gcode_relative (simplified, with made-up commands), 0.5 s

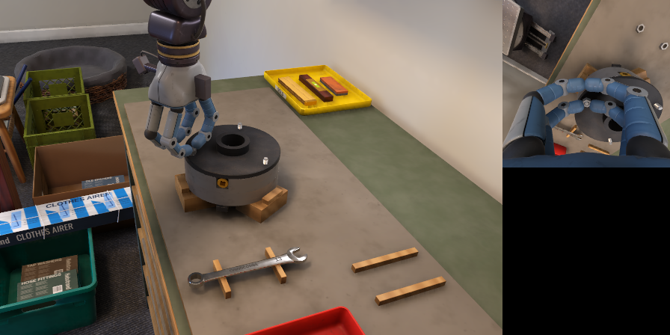R 741 224 105, -1 0 -100, 81 59 -1, 0, tips 19 -8 130, 18 5 130, -18 12 130, -18 -11 131. Base. Camera 617 -377 483, 31 77 -56, 94 -35 4

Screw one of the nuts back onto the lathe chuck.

G91 G1 X-6.1 Y-7.6 Z-0.3 A0.2 B-0.3 C32.4 S14.7
M100 (thumb) 0.8 -8.8 1.7
M100 (index) 0.0 12.6 2.5
M100 (middle) 0.0 6.5 1.8
M100 (ring) 0.0 -8.0 2.0
